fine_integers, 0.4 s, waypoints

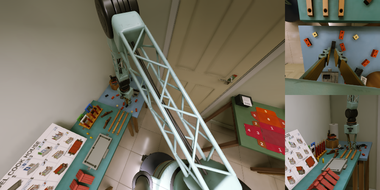R 494 567 30, 0 0 -100, 13 99 0, 16. Camera 47 235 944, 53 20 -82, 35 -94 0
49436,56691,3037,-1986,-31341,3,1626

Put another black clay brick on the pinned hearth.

51854,57296,8976,2773,-31287,-43,877
